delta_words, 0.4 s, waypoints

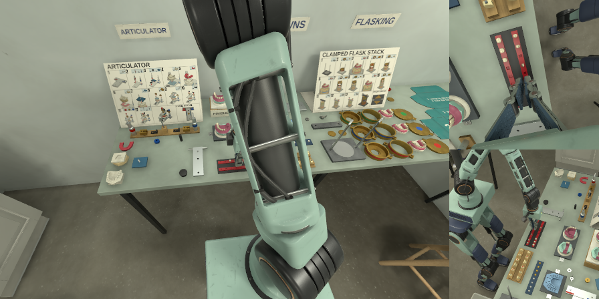R 56 624 424, -1 100 1, 14 1 -99, 5. Base. Camera 674, 0 79 61, 100 0 0

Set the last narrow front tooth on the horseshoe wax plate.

R left 21 up 39 away 93 ccw 14 open 1 B500500500
